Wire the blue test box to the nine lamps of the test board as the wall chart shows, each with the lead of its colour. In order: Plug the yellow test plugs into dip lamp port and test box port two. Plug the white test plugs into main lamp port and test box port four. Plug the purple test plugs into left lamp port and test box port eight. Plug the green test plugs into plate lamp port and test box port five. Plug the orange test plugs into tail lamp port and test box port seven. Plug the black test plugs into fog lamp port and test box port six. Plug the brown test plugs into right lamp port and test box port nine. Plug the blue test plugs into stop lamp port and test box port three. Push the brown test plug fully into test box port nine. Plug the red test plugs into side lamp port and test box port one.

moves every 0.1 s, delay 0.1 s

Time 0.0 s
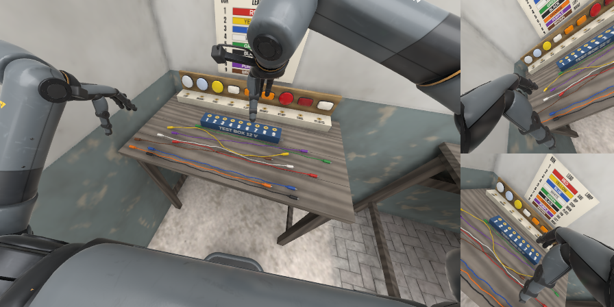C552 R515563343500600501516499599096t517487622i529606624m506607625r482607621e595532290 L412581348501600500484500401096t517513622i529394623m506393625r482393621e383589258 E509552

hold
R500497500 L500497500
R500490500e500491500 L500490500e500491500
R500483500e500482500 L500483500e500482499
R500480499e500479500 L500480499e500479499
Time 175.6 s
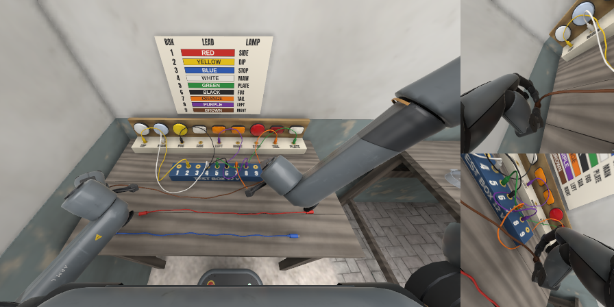C549 R538625326539592502484505599000t515534608i525557610m506545562r486543556e581508294 L389624313462592503558527423001t516466607i525442609m506455564r486457556e393599207 E500549

hold
R503498504499499501500e509502496 L506498506501500499500
R507496509e518503492 L512497514501499498500
R512494515498498503500e527505486 L520495523502498497500
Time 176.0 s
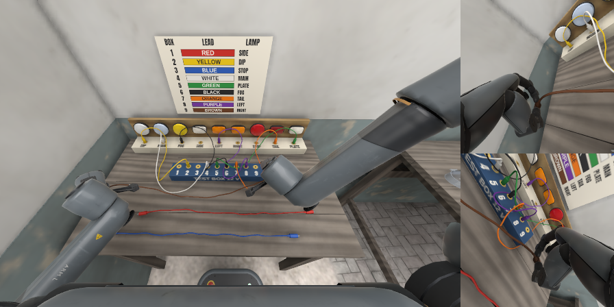C549 R538624327538592501483506598000t515534608i525557610m506545562r486543556e582508294 L390623314462593504558527423001t516466607i525442609m506455564r486457556e393600209 E500549

R517492521497497505500e534506479 L527492530503498496500
R522489527495496508500e542509471 L533489538505496493500t503490496i499511493
R525486531493495510500e545514466 L536487544506495490500t504487495i499513492
R528483532491493513500t504512494i499487491m500500501r500500501e540516465 L537484547509494488500t504485493i499515490
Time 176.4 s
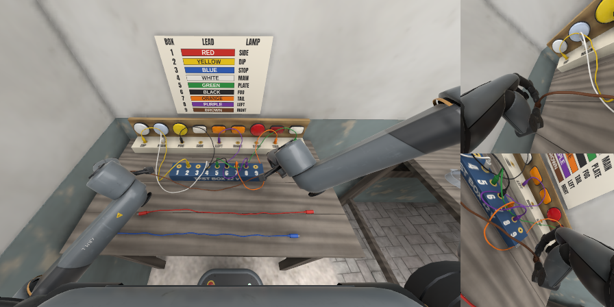C549 R545621336532595498479509597000t515534608i525557610m506545562r486543556e597511285 L401620327469595507563526427001t517466607i525442609m506455564r486457556e395608227 E500549

R528482531490491515500t504511495i499488492e529512470 L534483547510493486500t504483491i499517488
R524483527491491515500t505513494i499487491e515505481 L527485539510493485500t504481490i498519487
R519486522492491514500t505515492i499485489e506502492 L519487530510493486500t505479488i499520485
R516487519492492514500t506517491i499483487e503505499 L514488526510493487500
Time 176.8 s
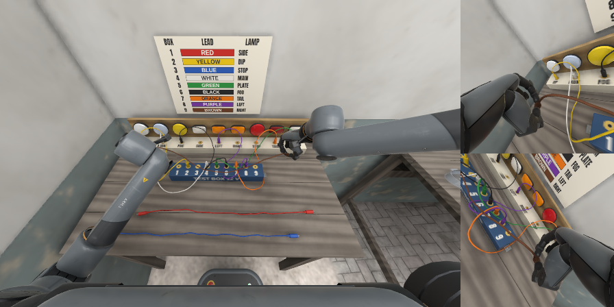C549 R556614349512598487464517592000t515534608i525557610m506545563r486543556e609516273 L416613347487598518575521437000t516465607i525442609m506455564r486457556e405614251 E500549

R516488516490492514500t506519490i499481486e504512504 L512488524510493487500
R516488515489491515500t506521488i498479484e503517509 L511488524510493486500
R516488516489490517500t506522487i498478483 L511488525511492485500
R516487518488488518500 L512487526513491484500
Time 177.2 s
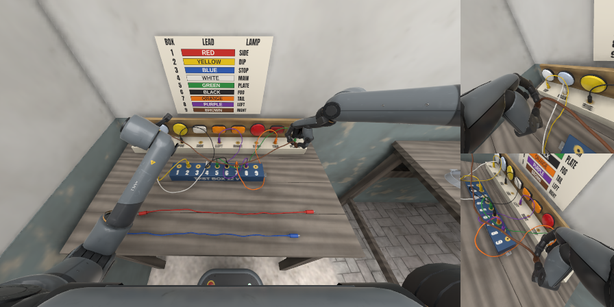C549 R563608356493596473449520584000t515534608i525557610m506545563r486543556e611520274 L424607359504595531585513449000t515465607i525442609m506455564r486457556e414615261 E500549

R516485519487488519500 L512486527514490483500
R515485519487488520500e484535535 L511487527513490483500
R512489518489490518500e480538536 L515489525511491484500
R506495515490493515500e476537533 L524493522510493486500
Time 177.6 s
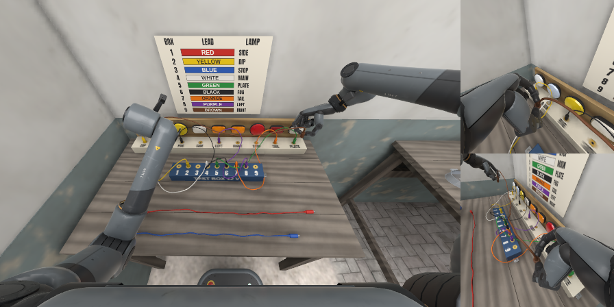C549 R569601364473585454430516570000t514534607i525557610m506545563r486543556e606532286 L429601371521584550593498463000t515465607i525442609m506455564r486457556e424616268 E500549

R493502510493497510500e481529522 L537501517507495491500e520499509
R478512505496502504500e495519506 L552510511503497496500e513498509
R468515503498506501500t508520489i499480484e505514497 L561514507502498499500t507483491i499518487m500500499e506495512
R466516503500508500500t508517491i499483487e508513494 L562516505501498500500t506488494i499514490r500500499e509493514
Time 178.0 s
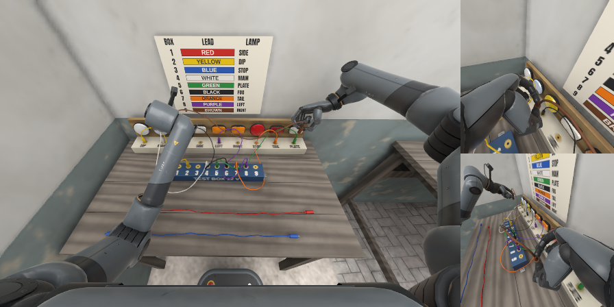C549 R566602368463574444425511565000t514534607i525557610m506545563r486543556e600545295 L446601379529575560595488470000t515465607i525442609m506455564r486457556e432615273 E500549

R466517504500508499500t508519490i499481485e507513495 L562517505t506486493i499515489e511490518
R466517504500508499500t508521488i499479483 L564517506499499500500i499515490e509485523
R466518503500507500500t507520489i498480484 L562519507t504490496i499512493e511481527
R466519502500508500500t507521488i498479483 L560520508500499499500t504488494i499513491e523484522
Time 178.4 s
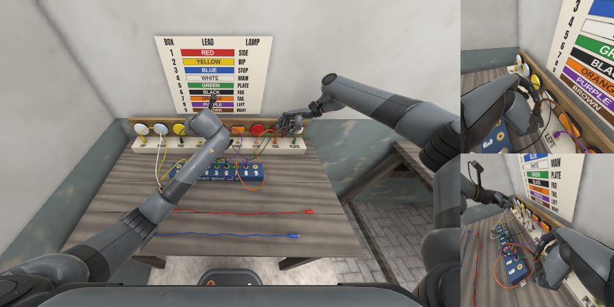C549 R551609371457574448433512573000t515534608i525557610m506545563r486543556e602550294 L474609382526574562596489473001t517465607i525442609m506455563r486457556e436611281 E500549

R467523498499509501500t507522487 L558522508t504485493i499515490r500500501e535488515
R470525495499509501500 L557525509501500499500t504483491i499517488e540489510
R478529489497508501500t508522487 L546529511502500500500t504481489i498519486e533490506
R487533482496508502500 L527533513503501500500t505479488i499520485
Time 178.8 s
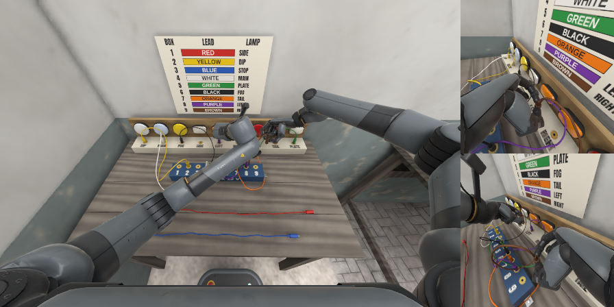C549 R536619370450573453442513581000t514534607i525557610m506545563r486543556e601552294 L500619386525574563596489474001t518466608i525442609m506455563r486457556e450604289 E500549

R494533480496507503500 L511534513
R498529483496504502500t508518490i499481485m500500499r500500499 L502531510502501499500
R499522489497503501500t507514493i499485489 L499524506
R500516495t506510496i499488492 L498517502
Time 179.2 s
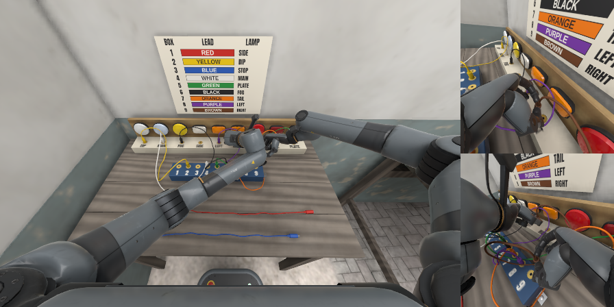C549 R532632363444568453450517585000t514534607i525557610m506545563r486543556e604558292 L508633391525571565596490473001t517466608i525442609m506455563r486457556e457602289 E500549

R500509499 L500509500t505481489i499519486
L500503500t504485492i499516489r500500499
R500500500 L500500500t503489495i499512492m500499499r500499499
Lt503491496i499510493
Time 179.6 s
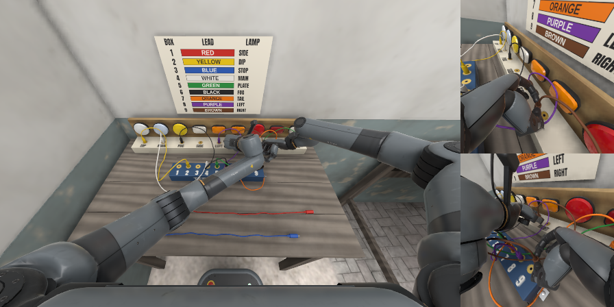C549 R532637362442567453451517585001t516533608i525557610m506545562r486543556e604560291 L508637392526571566596490473001t518466608i525442609m506455563r486457556e458603289 E500549

Lm500500501
Lm500501501r500501500
hold
hold
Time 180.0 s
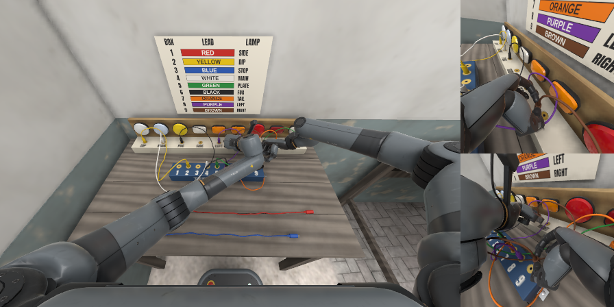C549 R532637362443567453451517585001t517533608i525557610m506545562r486543556e604560291 L508637392526571565596490473001t518466608i525442609m506455563r486456555e458603289 E500549

R496500496501500502500 L503501505e501494505
R492501492502500504500 L505501509e505489510
R491503491502499505500e505512492 L506503511t502489495i499511493r500500501e507487510
R491504491501499505500e504514493 L506505510499501501500t502490495e508486510
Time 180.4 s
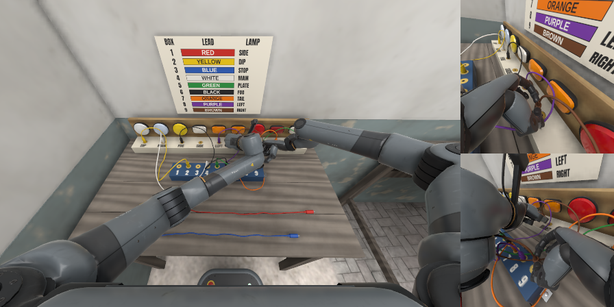C549 R531637360441566454450515586001t517533608i525557610m506545562r486543556e605561290 L509638394526571566596490473001t518466608i525442609m506455563r486457556e459600291 E500549

R494505494501500503500 L504505507t502489495e505489507
R496504497501500502500 L501505503500500500500t502486493i499513492e502494504
R498504498 L500505501t501487494i499513493e500497503
R499504499 L499504500t501490495i499510494e499498502
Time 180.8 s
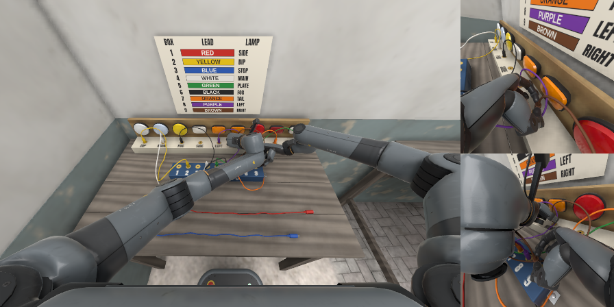C549 R528639358438564455449510585001t517533608i525557610m506545562r486543556e605565288 L510640397526571565596491472001t517466608i525442609m506455563r486457556e461596294 E500549

R500504500t502512494i499489492m500500501r500500501 L500504500t502490495e499498502
R500504500 L500504500e499498502
R500504500 L499504500
R500504501 L499505500t503487494i499513493
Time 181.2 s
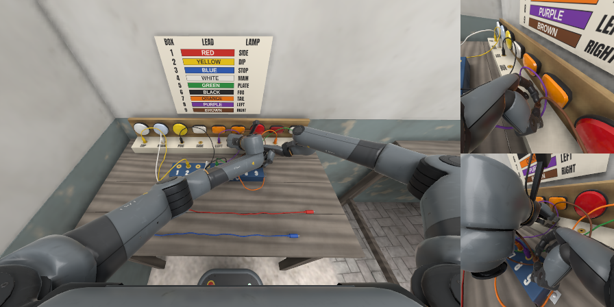C549 R527641357438564455449510585001t516533608i525557610m506545563r486543556e605567289 L510642397526571565596491472000t516465607i525442609m506455563r486457556e461595295 E500549

L499505500t503485493i499514492
R500503500t504514494i499487492 Lt504483491i499516490
Rt504516492i499485490 Lt504481490i498518488
Rt504518490i499483488 Lt505479488i499520486
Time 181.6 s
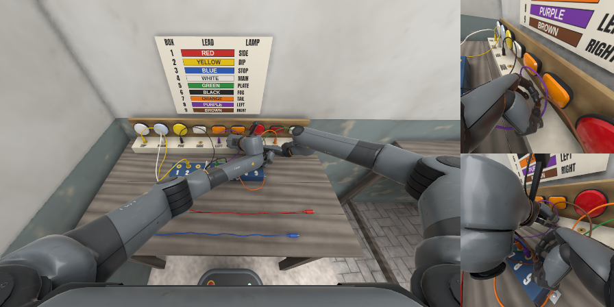C549 R527641358437564455449510585001t516533608i525557610m506545563r486543556e604567289 L510642398526571566596491472000t516465607i525442609m506455563r486457556e461595295 E500549

Rt505520489i499481487 Lt505478488
Rt505522488i498480485
Rt505523487i498479484 L499504501499500499500
L499505502498500496500
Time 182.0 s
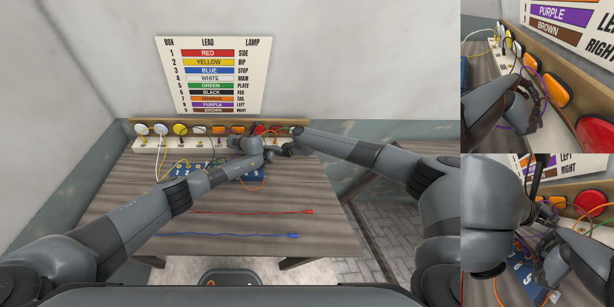C549 R527641358437564455449510585001t516534608i525557610m506545563r486543556e604567289 L510642398526571566596491472000t515465607i525442609m506455563r486457556e461595295 E500549

L498506503498500494500
R500504502498500499500 L498508502498500496500
R499505502497500498500 L498509502
R499507502498500498500 L499511502
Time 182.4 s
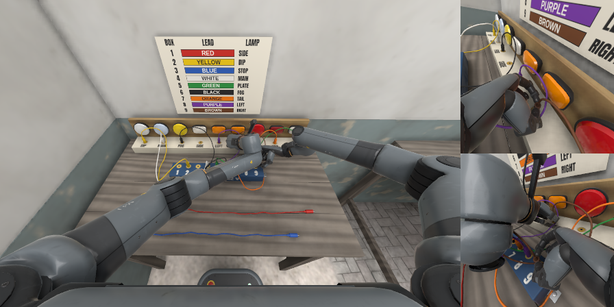C549 R528641358438564454449511585000t515534607i525557610m506545563r486543556e604567290 L510642398530570564595485472000t515465607i525442609m506455563r486457556e460595296 E500549

R500508502 L499513502
R500509502 L499514502
R500511502 L499513502
R500512501 L497512502
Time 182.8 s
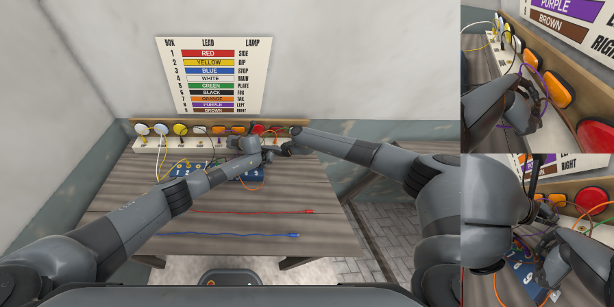C549 R527642359439564454449513585000t515534607i525557610m506545563r486543556e603567291 L510644399530570564595485472000t515465607i525442609m506455563r486457556e461595296 E500549

R500512501 L496512503
R500511502 L499512502
L502511500e501499501
R501507502 L501509500
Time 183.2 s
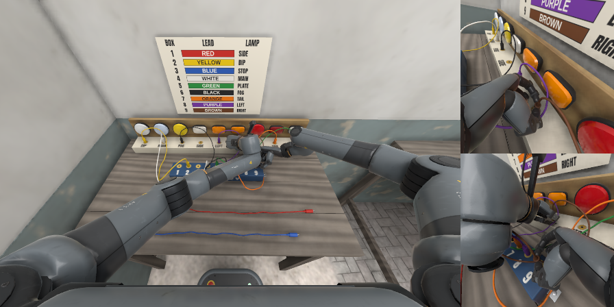C549 R527643359439564454449513585001t515534607i525557610m506545563r486543556e603568291 L510644399531570565595485472000t515465607i525442609m506455563r486457556e461595296 E500549

R501505502 L499507501
hold
hold
hold
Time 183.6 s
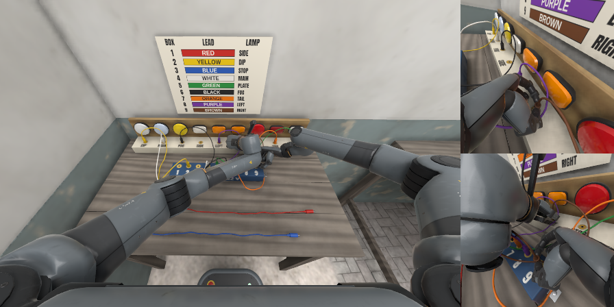C549 R527643358439564454449513585000t515534607i525556610m506545563r486543556e603568291 L510644399530570564595485472000t515465607i525442609m506455563r486457556e460595296 E500549

Re501511495
R500505501e502522490
Re502527486
Re500529485
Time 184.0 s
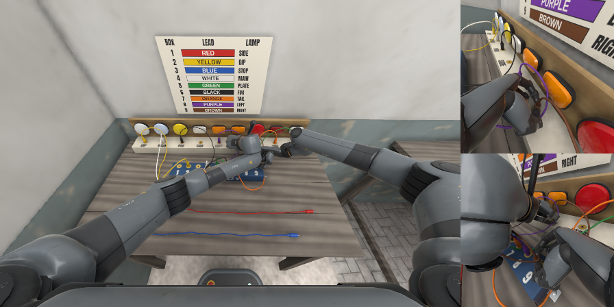C549 R527643358439564454449513585000t515534607i525556610m506545563r486543556e604572288 L510644399530570564595485472000t515465607i525442609m506455563r486457556e460595296 E500549

Re497531485
Re494532485
Re491533485
R499505501e487534486
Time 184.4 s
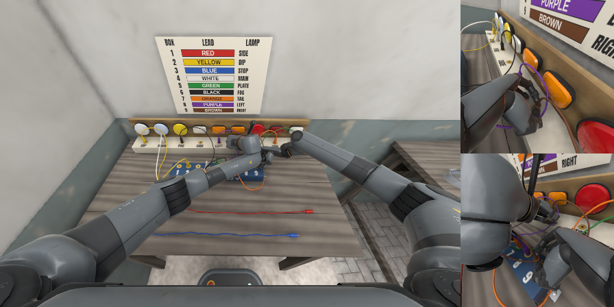C549 R527643358439564454449513585000t515534607i525556610m506545563r486543557e603584282 L510644399530570564595485472000t515465607i525442609m506455563r486457556e460595296 E500549

Re483534487
Re479533487
Re475532489
Re471531490
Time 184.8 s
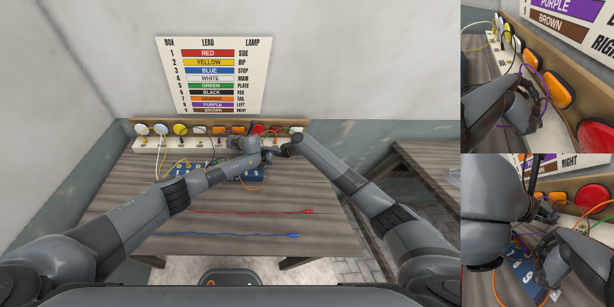C549 R527643358439564454449513585000t515534607i525556610m506545563r486543557e597598276 L510644399530570564595485472000t515465607i525442609m506455563r486457556e460595296 E500549

R499505502e468528492
Re465524494
Re462521496
R499504501t506520489i499481486m500500501e471515498 L500505501t506481489i499519487m500500501r500500501
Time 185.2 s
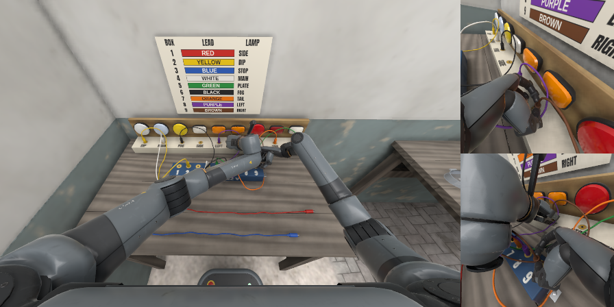C549 R528643358439564454450513585000t515534607i525556610m506545563r486543557e584610272 L510644399530570564595485472000t515465607i525442609m506455563r486457556e460595296 E500549

R498501500500499501500t504510495i499491493m500499505r500498504e489506498 L500501500500500500500t504491495i499509493m500501505r500502504
R498500499t503498500i501504498m500500506r500499505e500501499 L500500500t502503499i500497498m500500506r500503507
Rt502493501i501509499m500498508r500497507 L500499500t502507501i500493500m500502508r500501506
R499497500t502492502i501509500m500499507r500498508 L499495499t503509501i501492500m500501507r500500506
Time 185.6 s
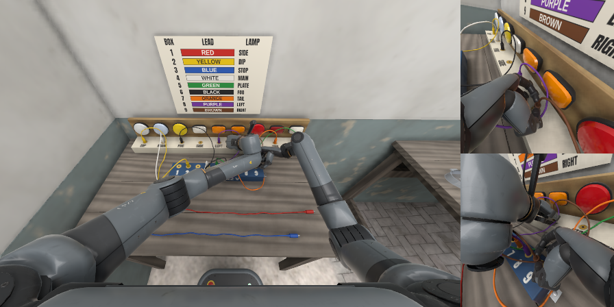C549 R527643357439564454449513585001t516534607i525557609m506544567r487541560e577614270 L510644398530571564595485472000t515465606i525441608m506456567r487459560e459595295 E500549

R500491501t501493501i501507501m500500505r500499508 L498489497m500500506r500500504
R505484505t500498500i500502501 L494482492t500502500i500498500m500499503
R512478510t500501499r500501501 L488476484500501501500
R516472507501501495500i500499500r500500498 L478473475498503503500i500501500e460510496
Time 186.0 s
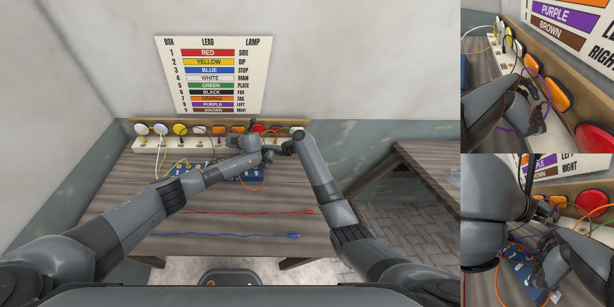C549 R528639358438564454449513585012t518526608i526566609m506544574r487540569e578613271 L509639396530570564595485472012t518474607i526434609m506456575r487460566e455596295 E500549

R517467498504504488500r500500498 L465472470496504507500e452509494
R515466488506506484500 L455473467494506511500e450507491
R511467481506506482500 L452474465493507512500e451504489
R509471479506506481500 L451476466492507513500e452499488
